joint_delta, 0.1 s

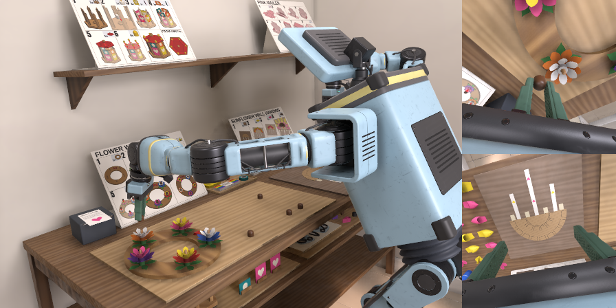R joints 4 121 34 112 119 -86 36, 424 -370 285, 0 0 -100, 0 100 0, 110. L joints 114 60 -91 66 -96 80 -137, 591 545 103, 13 10 -99, -59 81 0, 20. Torso joints 405. Base. Camera -467 1177 600, 68 -69 -26, -72 -69 -6

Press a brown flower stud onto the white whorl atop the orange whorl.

L504545505536501510490489 B500500500
